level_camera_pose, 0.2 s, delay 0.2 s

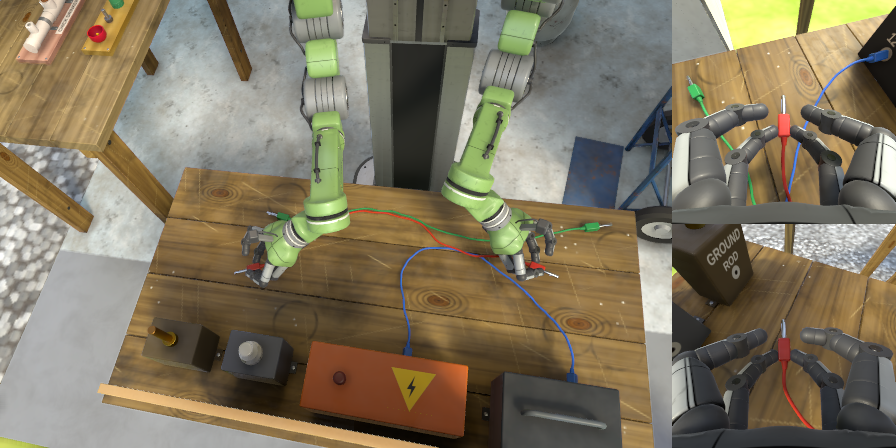R -295 960 369, -74 66 -14, -23 -5 97, 32, tips 18 -24 131, 18 24 131, -18 14 147, -18 -13 147. L 303 961 345, 61 70 -37, -51 -1 -86, 31, tips 18 24 131, 18 -24 130, -18 -13 148, -18 14 148. Base. Camera 1041, -10 90 43, 99 12 0
R426740342426566486477495597032t500500500i500500500m500500500r500500500 L576740336561570463449499414031t500500500i500500500m500500500r500500500 B500500500

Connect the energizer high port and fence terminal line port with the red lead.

R429737339430564469452490587032m500486495r500514495 L554737333547570446426498433031m500512496r500486495
